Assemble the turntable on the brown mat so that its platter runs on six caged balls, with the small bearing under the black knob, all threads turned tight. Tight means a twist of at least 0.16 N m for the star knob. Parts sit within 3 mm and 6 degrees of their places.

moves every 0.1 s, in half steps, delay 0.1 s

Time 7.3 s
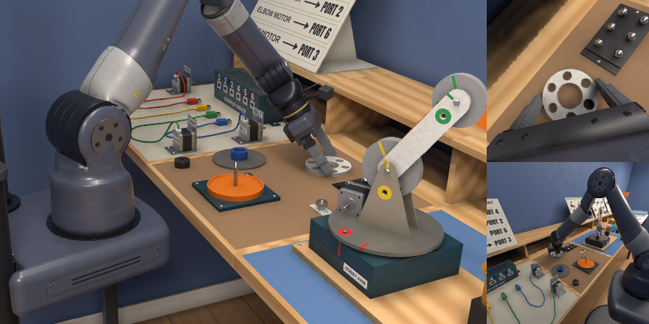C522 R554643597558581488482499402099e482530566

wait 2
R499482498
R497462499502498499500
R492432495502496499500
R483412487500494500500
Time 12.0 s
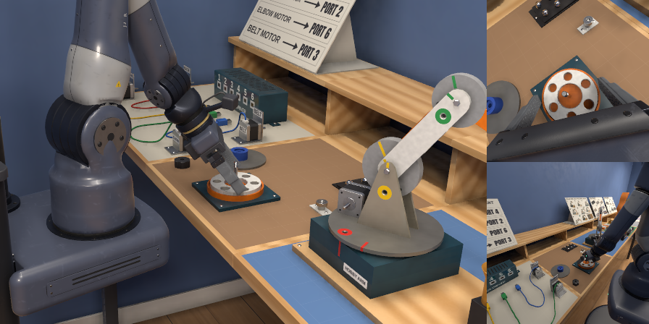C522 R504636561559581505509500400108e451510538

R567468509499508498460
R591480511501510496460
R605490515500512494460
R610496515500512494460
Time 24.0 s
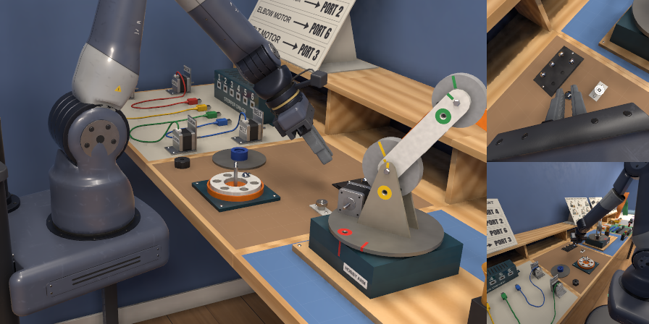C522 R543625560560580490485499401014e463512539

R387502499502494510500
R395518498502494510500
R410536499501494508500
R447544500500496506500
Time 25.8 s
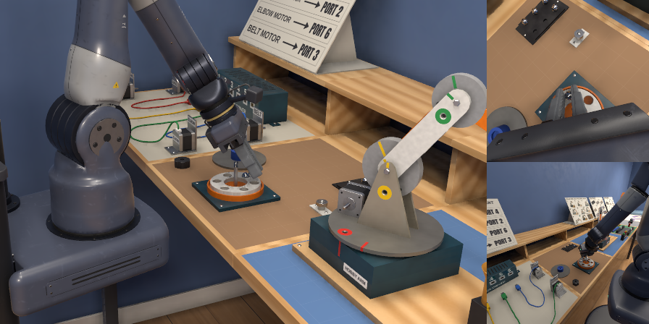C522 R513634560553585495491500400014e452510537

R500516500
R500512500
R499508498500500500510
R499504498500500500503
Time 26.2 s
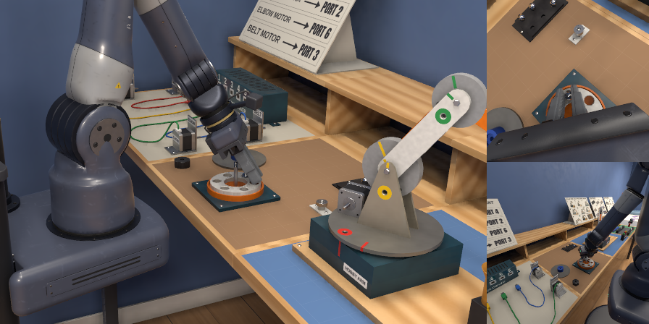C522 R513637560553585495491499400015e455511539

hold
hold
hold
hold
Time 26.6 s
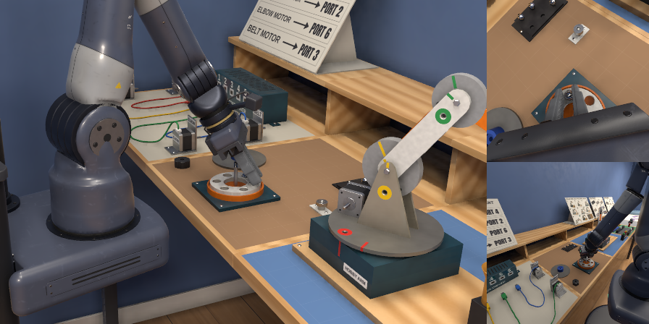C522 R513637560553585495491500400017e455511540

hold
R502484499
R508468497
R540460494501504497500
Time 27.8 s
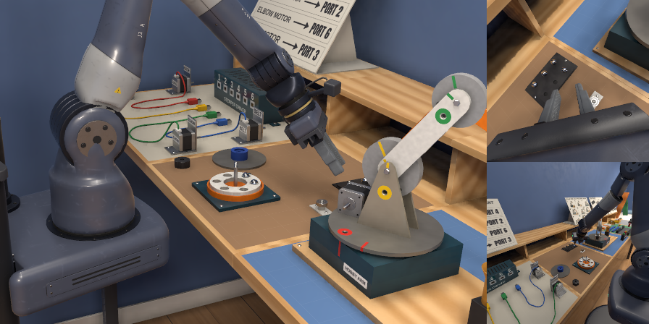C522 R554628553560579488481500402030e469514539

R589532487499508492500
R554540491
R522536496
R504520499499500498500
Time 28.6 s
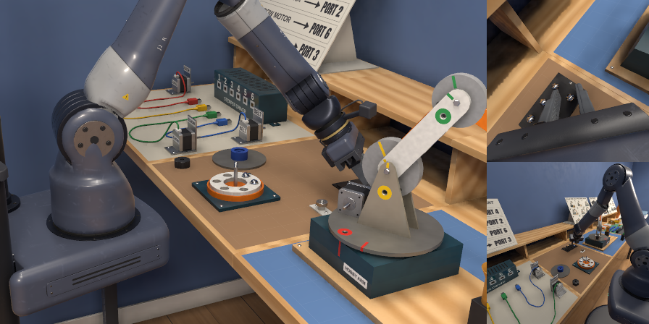C522 R570637551562577484476500403030e487523543

R498506501
R498512501
R498520501
R498522501
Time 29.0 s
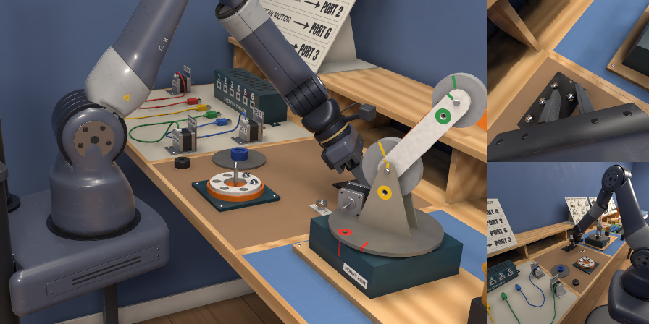C522 R570638551562577484476500403030e488524543

R498516501
R497508499
hold
hold
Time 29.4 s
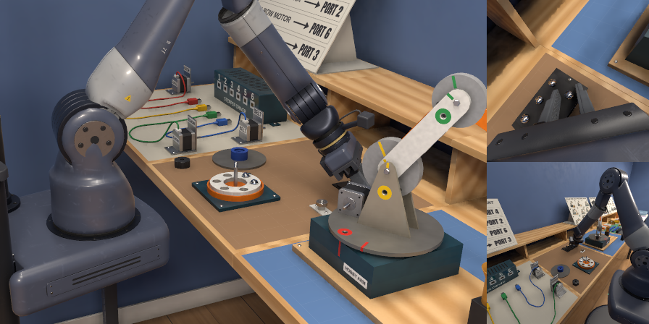C522 R570642551562577485476500403030e490526544

hold
R500498500500500500478
hold
hold
hold
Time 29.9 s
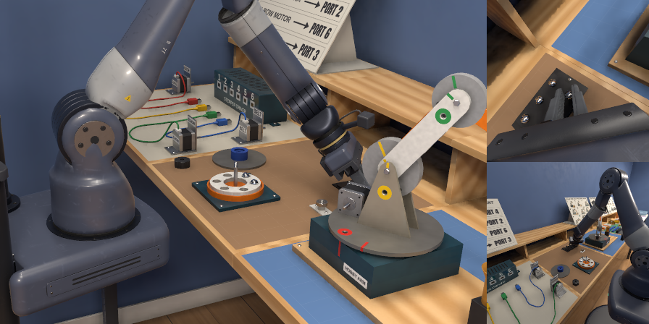C522 R570642551562577484476499403015e490526544

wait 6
R497500499
hold
hold
R497484499
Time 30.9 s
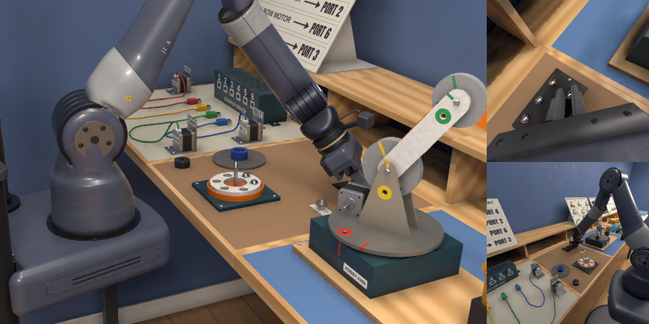C522 R570642551562577484476500403014e490526544

R494464500501496502500
R479440506501492502500
R457426511501488502500
R428438518501484502500
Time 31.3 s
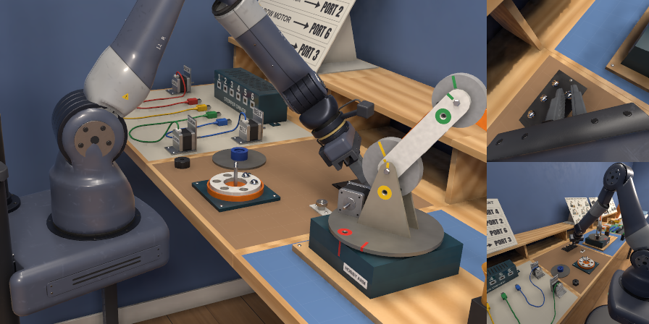C522 R568635552562577487479500402014e484521542

R406462524501484502500
R394476526499484504500
R391486527499484504500
R393490527501484504500
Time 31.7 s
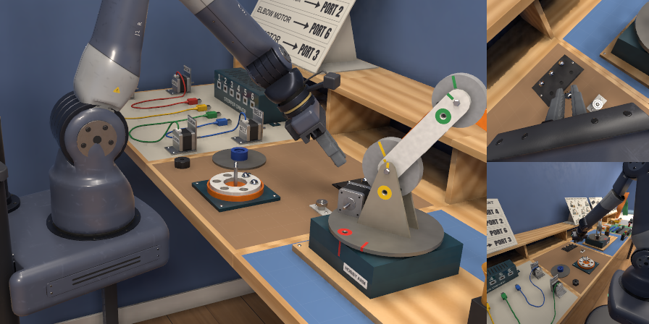C522 R549624557562578494491499400014e465513538

R392492525501484504500
R390492525499484504500
R391492527499484504500
R391498527501486504500
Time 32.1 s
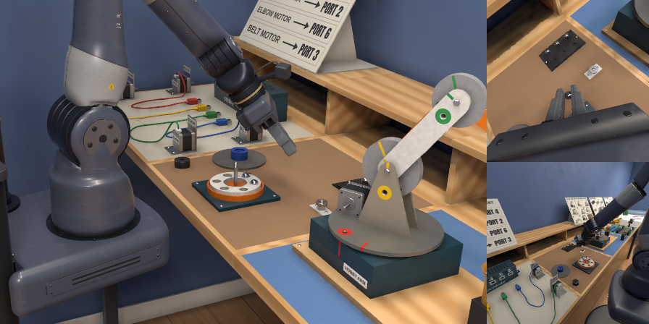C522 R526622563561579501503499400014e448509532

R393508527501486504500
R408532523499486504500
R432554518499490504500
R464556511501494502500
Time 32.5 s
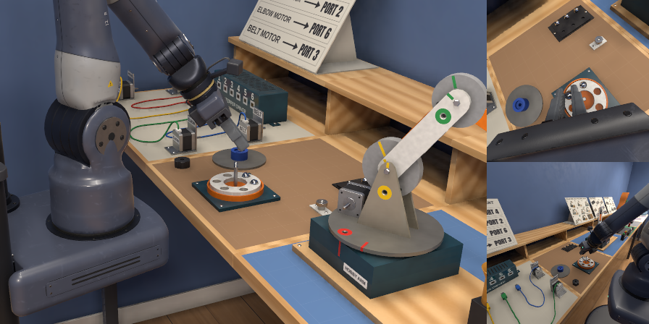C522 R504624568559580507513499401014e439508525

R485546506
R498524501
R500508500501500502500
hold
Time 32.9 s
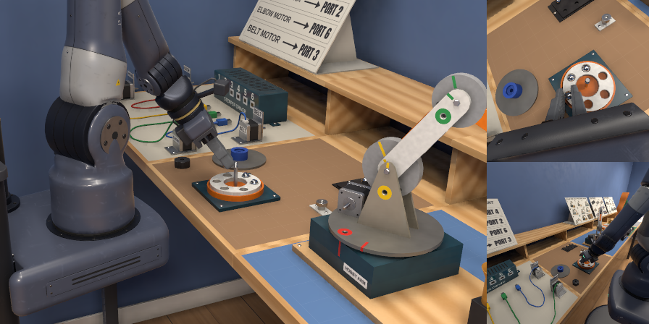C522 R499633570558581509516500401014e446509535

hold
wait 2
R502498499
R504498499
hold
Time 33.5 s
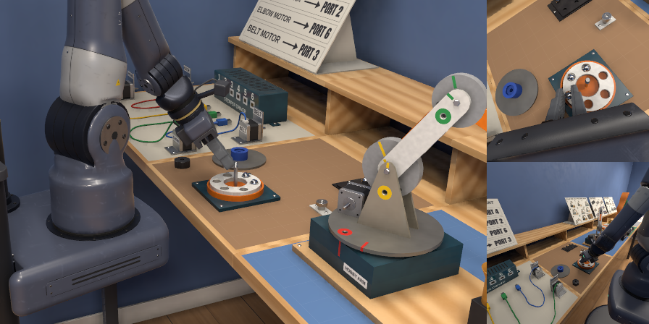C522 R499633570558581509516500401014e446509535

hold
hold
R501506497
R501514496
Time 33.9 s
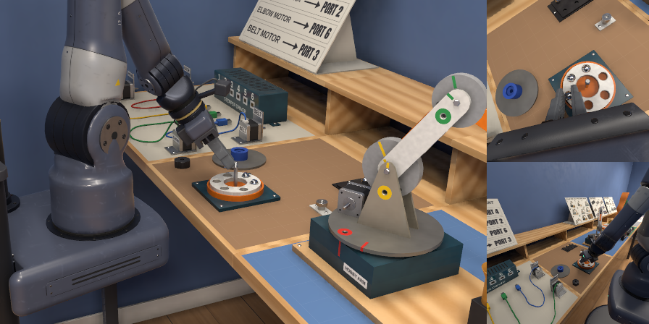C522 R499633570558581509516500401014e446509535

R501518497
R501518497
R501512497
R499506498499500498510
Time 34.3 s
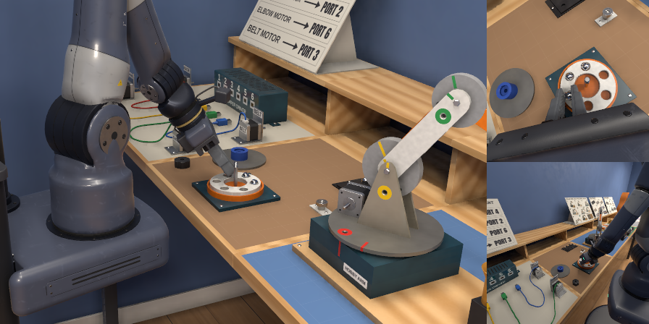C522 R499637569557581509516500401014e449510540

R499502498499500498503
hold
hold
hold
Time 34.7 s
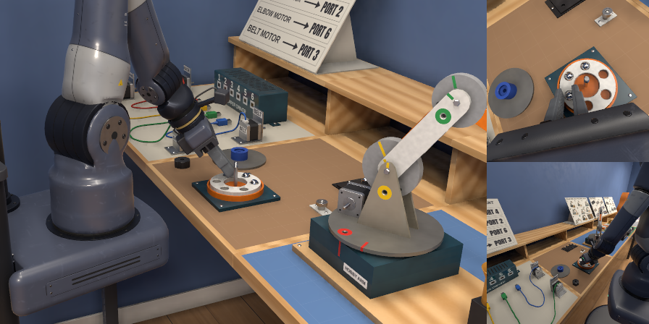C522 R499637569558581509516500401017e450510541

hold
hold
R500486500
R502468499
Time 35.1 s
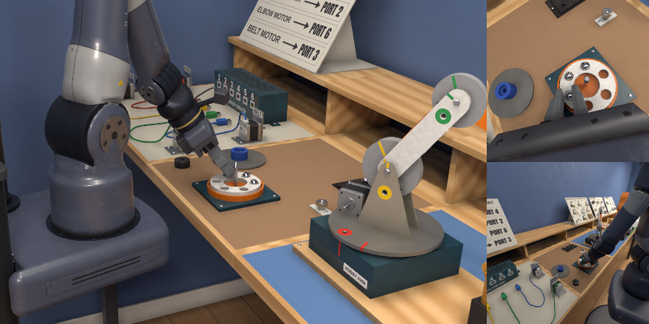C522 R499637569558581509516499401017e450510541

R510444498500502500500
R523432500501504497513
R555438503501504497500
R586456507501504496500
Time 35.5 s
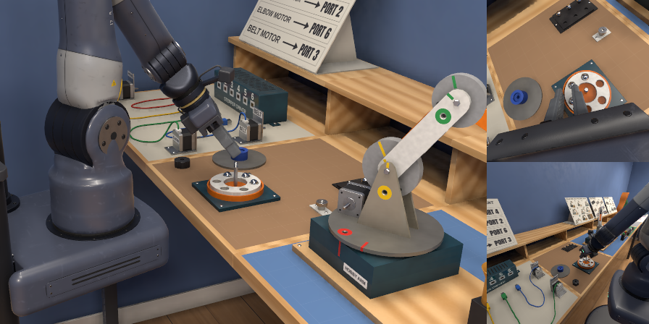C522 R503625570559580508514500401021e441508528

R605480506501506496500
R611500506499506496500
R612510508498506494500
R613512507500504494500
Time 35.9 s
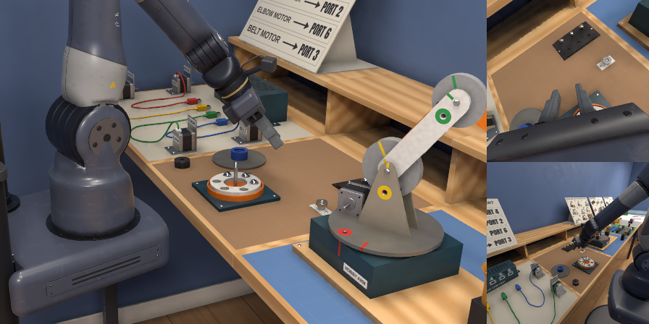C522 R525622571561579506510500400030e447509532

R611512506500504494500
R609512507501506496500
R612516510501506496500
R610520509500504494500
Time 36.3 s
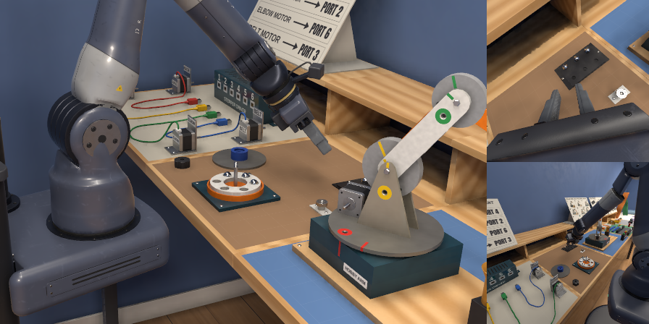C522 R550624572564577503506500400030e464513541

R596534507500504494500
R579548505
R548550504
R520540501499500498500
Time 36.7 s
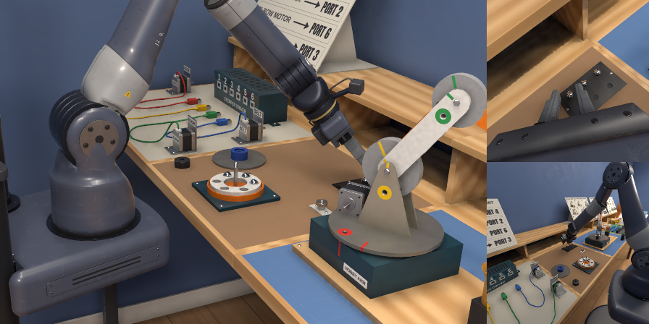C522 R569633573566575502503500400030e482522548

R503520501
hold
R498500501
hold
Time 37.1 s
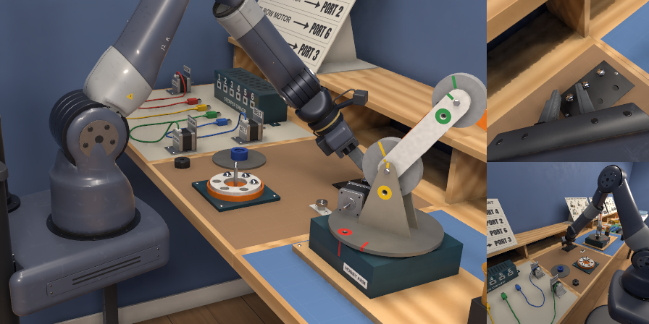C522 R570637574567575501503499400030e486525550

hold
hold
R497500499
hold
R497498499
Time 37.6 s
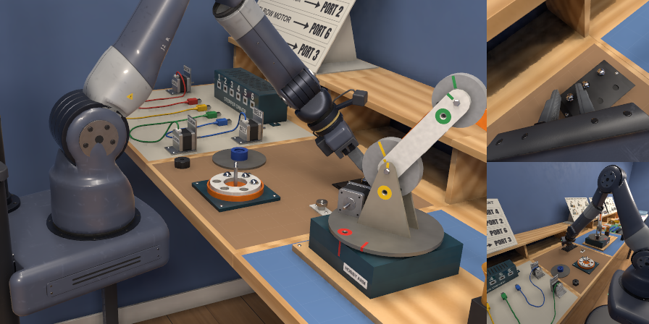C522 R570637574567575501503499400030e486525550

hold
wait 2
R499506498
R500512500
R500518500
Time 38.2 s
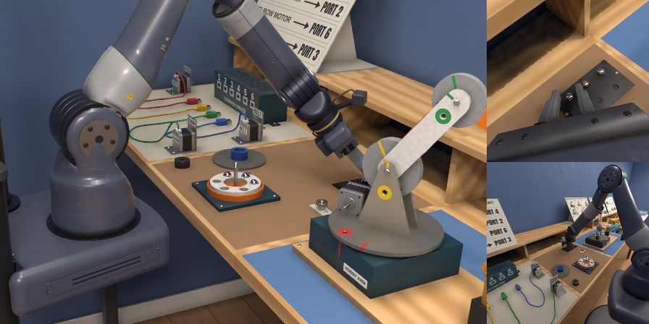C522 R570637574567575501503499400030e487525550

R500520500
R499514498
R499506498
hold
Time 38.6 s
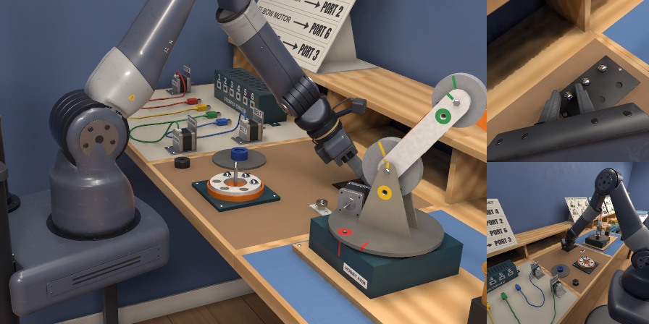C522 R570641574567575501503499400030e489527551

hold
R499498498502500499478
hold
R498500501500500500500
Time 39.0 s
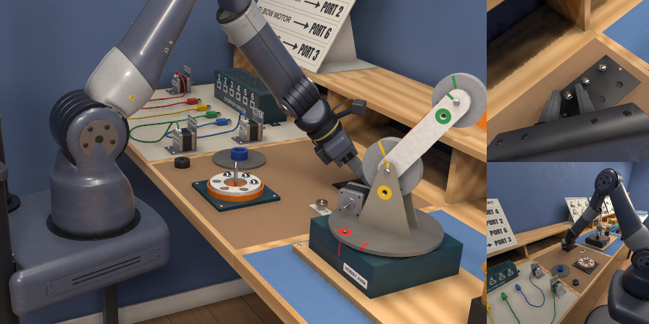C522 R570641574567574502503500400025e489527551

hold
R499500498
hold
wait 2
R499484498
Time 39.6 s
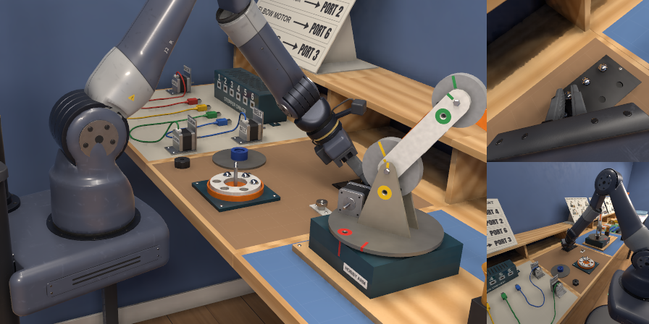C522 R570641574567574502503500400014e489527551

R495466498
R478442491499500503500
R456430484500500506500
R429444475500498506500
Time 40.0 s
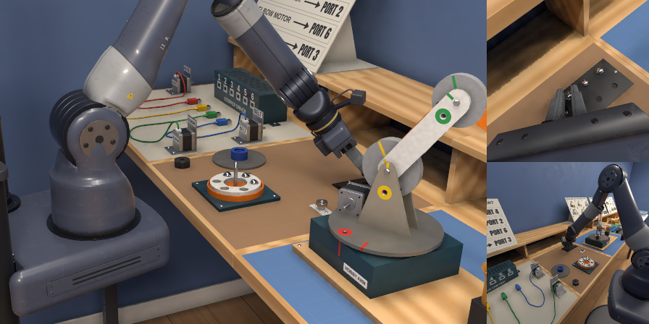C522 R568635573566575501503499400014e484523549

R409472467500498506500
R397488463500500506500
R395498464498500507500
R393502463498498507500
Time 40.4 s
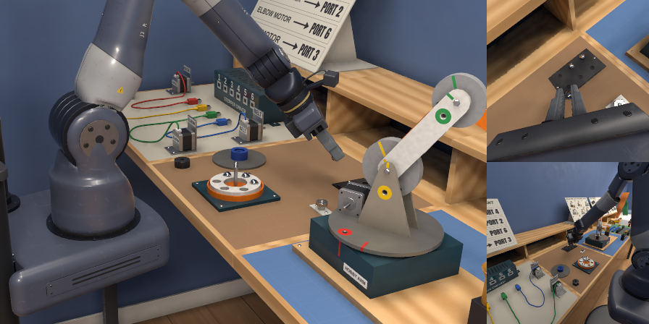C522 R550626567563578502504500400014e468514541

R392502461500498506500
R394504462500500506500
R397506463498500507500
R402514466498500507500
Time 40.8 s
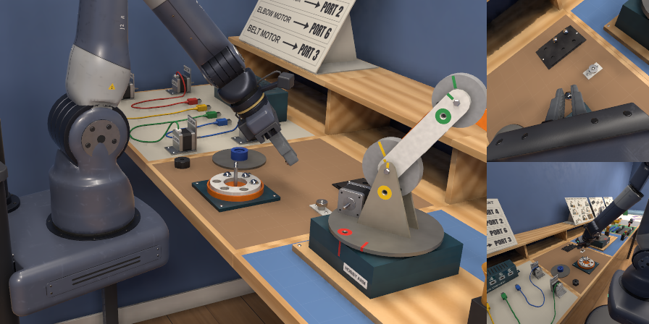C522 R527627559559580503505500400014e452509533

R409524467500500506500
R441530479
R471530489501500504500
R490522497
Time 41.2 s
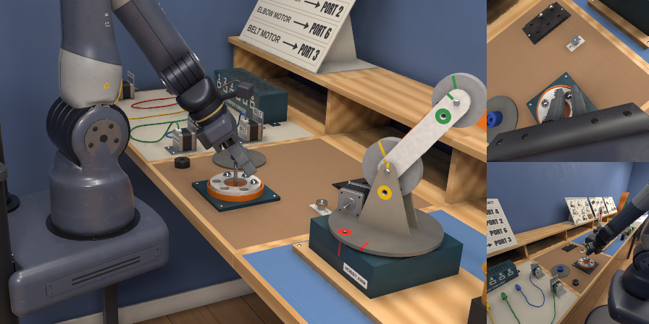C522 R508631553557582503505500400014e442508528

hold
hold
hold
hold
hold
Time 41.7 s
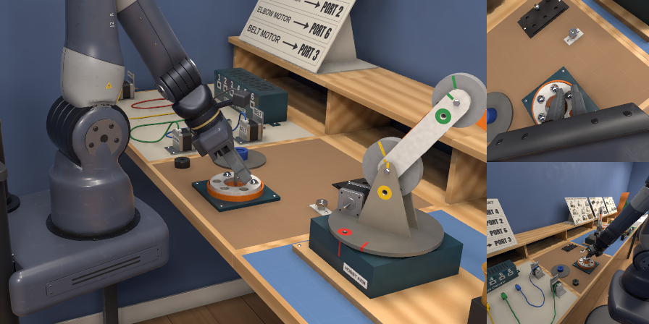C522 R507633553556583503505500400014e445509530

R502498499
hold
R502500499
hold
hold
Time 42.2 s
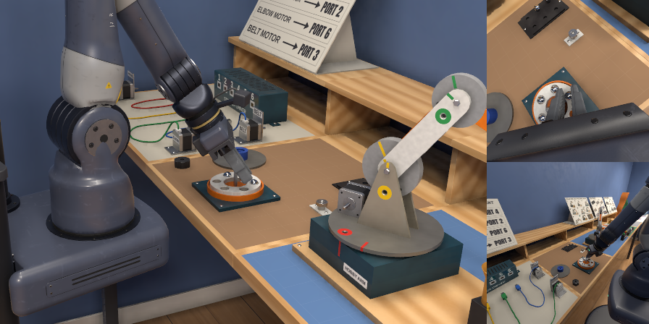C522 R507633553556583503505500400014e445509530

R500506500
R501512502
R500516500
R500518500
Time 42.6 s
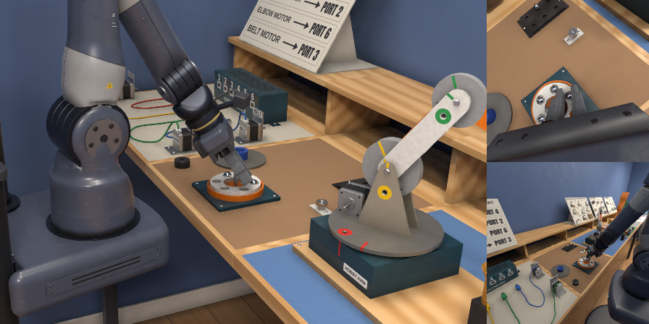C522 R508635553556583503505500400014e447509531

R500514500
R500508500500498500510
R499502498500498500503
hold
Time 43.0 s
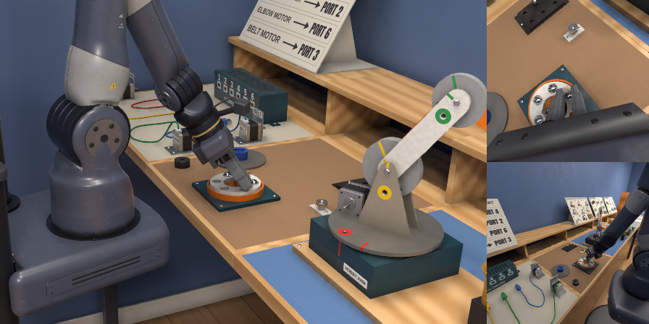C522 R508637553556583503506500400014e451509534

hold
hold
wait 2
R502486499500502500500
R502472499
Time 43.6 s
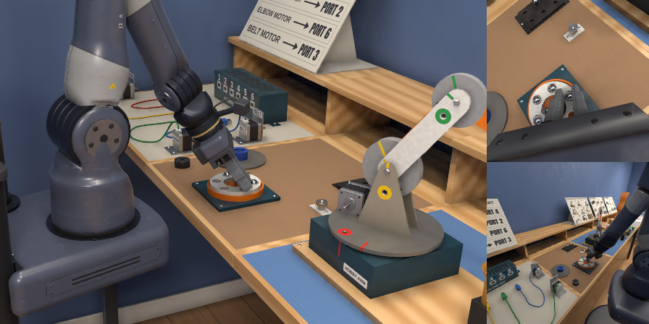C522 R507637553556583503506500400017e451509534

R504458499499502498500
R511448500499504498500
R532444507499506498500
R559446510501508496513
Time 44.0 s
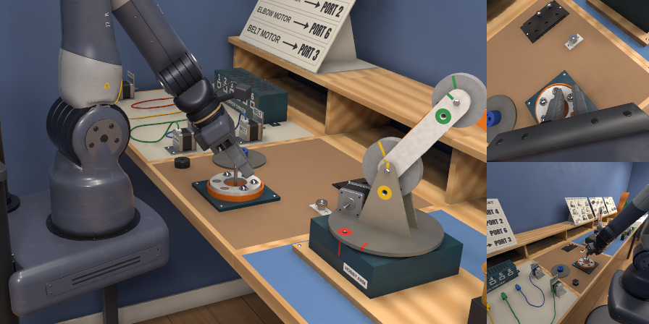C522 R509629553557582502504500400017e440508526

R586468515500510494500
R602494518500512494500
R609512520500512494500
R609516520500510494500
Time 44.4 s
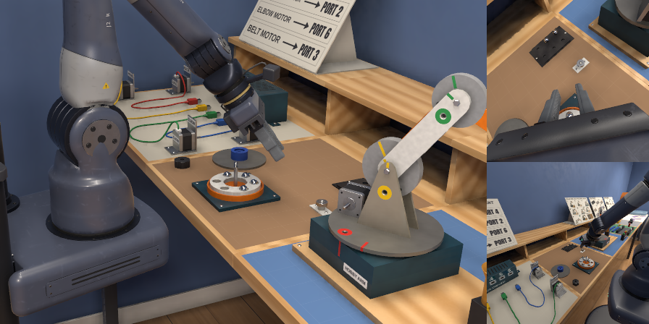C522 R525622556560580498496500400030e446509530

R608518520500510494500
R608518520500510494500
R609518520499510492500
R609520518499510492500
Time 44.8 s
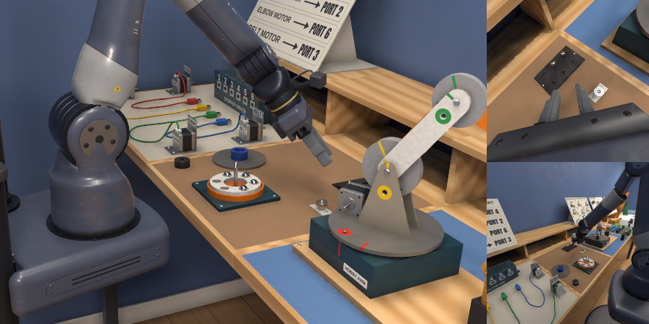C522 R549626560562578493488500401030e467514540

R600528517500510494500
R587534517500508494500
R557536511499506496500
R527532505
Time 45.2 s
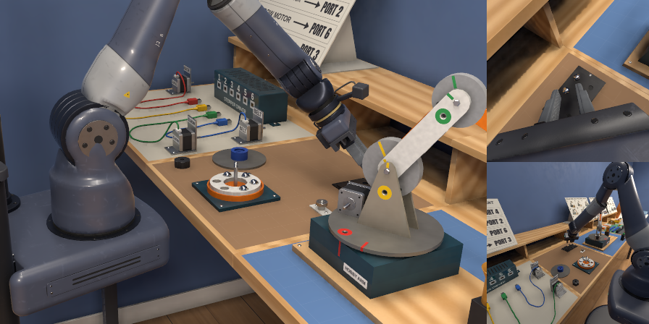C522 R571632564565575487481500402030e484523547

R507518502
R500506500501500497500
hold
hold
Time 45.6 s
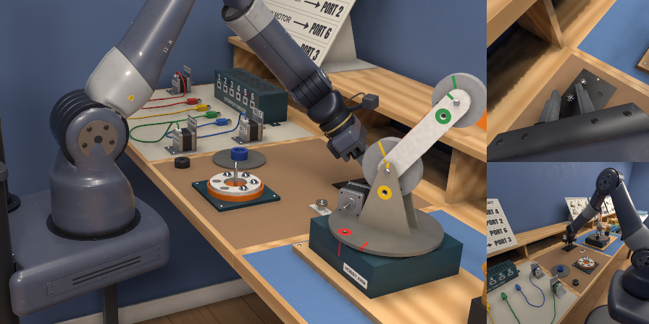C522 R575637564565575486480499402030e489527550

hold
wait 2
R497496499
hold
hold
